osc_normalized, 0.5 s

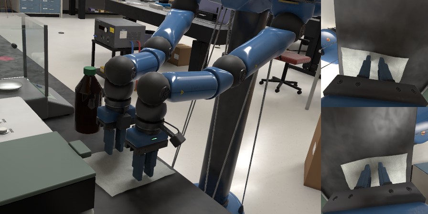R 708 4 27, 0 -1 -100, -97 25 0, 24. L 741 136 26, 0 0 -100, 97 -25 0, 24. Camera 1313 541 492, -77 -51 -38, -59 80 12

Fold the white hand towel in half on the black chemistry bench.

[0.004, -0.009, -0.094, 0.009, 0.012, 0.015, 0.49, 0.004, 0.000, -0.095, 0.000, 0.000, 0.000, 0.49]
